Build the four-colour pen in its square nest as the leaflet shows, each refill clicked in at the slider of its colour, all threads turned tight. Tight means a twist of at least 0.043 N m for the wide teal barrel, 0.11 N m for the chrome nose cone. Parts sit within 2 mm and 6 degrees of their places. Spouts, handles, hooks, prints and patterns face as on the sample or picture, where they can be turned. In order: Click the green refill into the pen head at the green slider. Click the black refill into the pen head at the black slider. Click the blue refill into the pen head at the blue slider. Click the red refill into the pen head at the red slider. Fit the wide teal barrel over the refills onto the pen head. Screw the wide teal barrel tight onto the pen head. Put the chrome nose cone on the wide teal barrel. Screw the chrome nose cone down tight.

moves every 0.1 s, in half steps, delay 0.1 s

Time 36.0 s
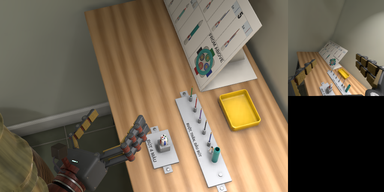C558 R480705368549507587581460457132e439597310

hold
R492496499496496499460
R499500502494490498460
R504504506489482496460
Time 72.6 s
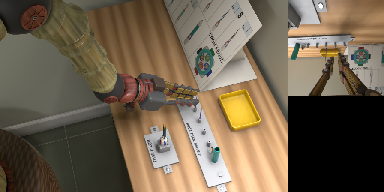C558 R525760414579557522473500596014e443623373

hold
hold
R498496499
hold
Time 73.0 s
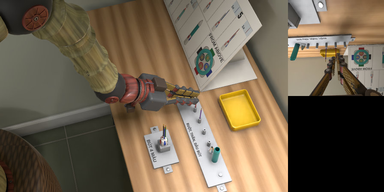C558 R525761414579558522473500596002e444623374

hold
hold
hold
R499492497
R499484497
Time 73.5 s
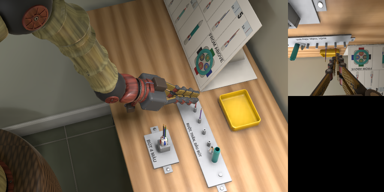C558 R525761414579558522473500596001e444623374

R498466499
R497450497
R490436492
R479434482
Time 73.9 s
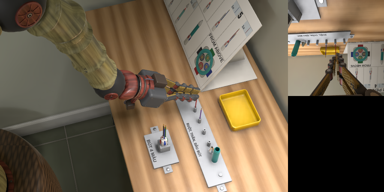C558 R525755414579557522473500596001e441619372

R458444463
R437460445
R421470431
R416468427
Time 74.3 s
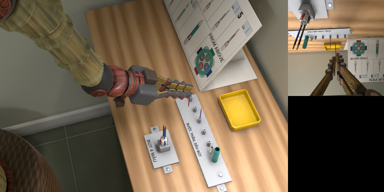C558 R517744407579558523473500596001e433608364

R418470426
R428474429e447472451
R454486432
R479500439
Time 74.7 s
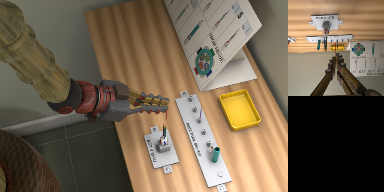C558 R501738392579557523472500596001e421601353

R499514457
R504520476
R503518491
R501508498
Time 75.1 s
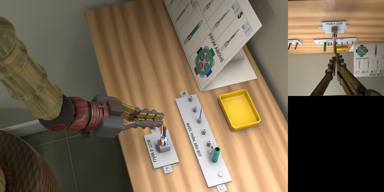C558 R499741383579558522473500596001e420602349

R497502497
R497498497
hold
hold
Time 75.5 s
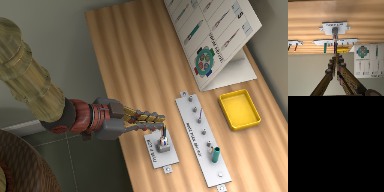C558 R499742383579557522473500596001e421603350

hold
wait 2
R499498497
R501500498
R501502498
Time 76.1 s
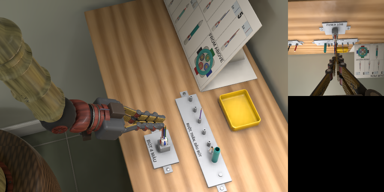C558 R499742383579557522473500596001e422603350

R500504500
R498504499
R499506497
R499506497
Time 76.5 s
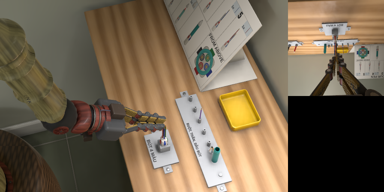C558 R500744383579558522473500596001e423604351

R497508497501500498500
R494506498
hold
hold
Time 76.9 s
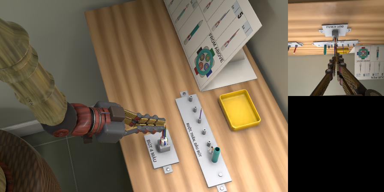C558 R499746383579557522473500596001e424606352

hold
R499498497
R499502497
R497506497
R496510499
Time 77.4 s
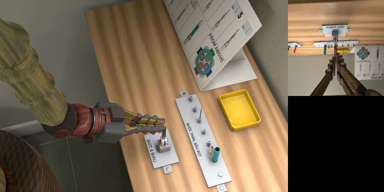C558 R499747383579557522473500596001e424606352

R496512499
R494514498
R493516495
hold
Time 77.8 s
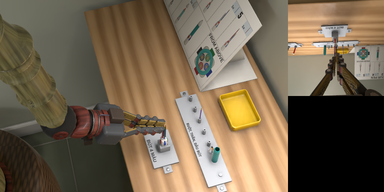C558 R499748383581555523473500596001e426608354

hold
R495508496
R497502497498500506510
R497500497499500504508
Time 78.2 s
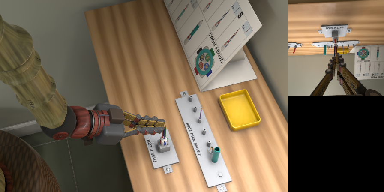C558 R499748383580555523473500596001e426609354

hold
hold
R496500499
hold
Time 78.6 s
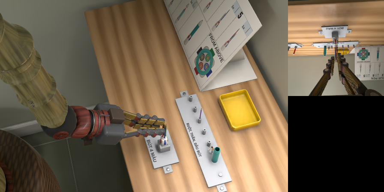C558 R499748383580556522473500596013e426608354

R496496499499500502516
R499492497
R499486497
R499472497
